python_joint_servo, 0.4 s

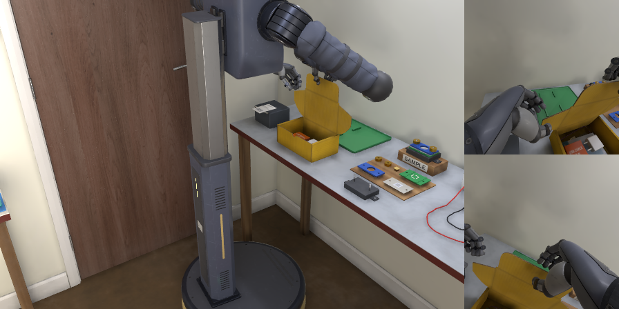R joints 52 22 -91 131 0 -92 95, 387 47 278, 21 27 -94, 96 12 25, 28, tips 15 26 124, 21 68 125, 4 68 125, -12 69 121, -27 71 109. L joints 26 82 -82 124 -46 -18 162, 367 219 199, 9 -70 -71, -99 -12 -1, 30, tips 15 -24 125, 21 -70 126, 4 -70 125, -12 -70 122, -27 -72 109. Torso joints 881. Base. Camera -636 -1386 911, 35 80 -48, 91 -42 -4
right.servo_j([0.901, 0.389, -1.592, 2.288, -0.003, -1.608, 1.659])
right.gripper.move(0.028)
right.move_thumb(0.015, 0.026, 0.124)
right.move_index(0.021, 0.068, 0.125)
right.move_middle(0.004, 0.068, 0.125)
right.move_ring(-0.012, 0.069, 0.121)
right.move_little(-0.027, 0.071, 0.109)
left.servo_j([0.461, 1.424, -1.423, 2.171, -0.797, -0.311, 2.829])
left.gripper.move(0.030)
left.move_thumb(0.015, -0.024, 0.125)
left.move_index(0.021, -0.070, 0.126)
left.move_middle(0.004, -0.070, 0.125)
left.move_ring(-0.012, -0.070, 0.122)
left.move_little(-0.027, -0.072, 0.109)
torso.move(0.881)
base.move(0.000, 0.000, 0.000)

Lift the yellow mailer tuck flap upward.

right.servo_j([0.892, 0.388, -1.599, 2.271, -0.017, -1.591, 1.662])
right.gripper.move(0.027)
right.move_thumb(0.015, 0.027, 0.124)
right.move_index(0.021, 0.067, 0.125)
right.move_middle(0.004, 0.066, 0.125)
right.move_ring(-0.012, 0.067, 0.121)
right.move_little(-0.027, 0.069, 0.109)
left.servo_j([0.462, 1.424, -1.423, 2.171, -0.796, -0.311, 2.828])
left.move_thumb(0.015, -0.025, 0.125)
left.move_middle(0.004, -0.069, 0.125)
left.move_ring(-0.012, -0.069, 0.122)
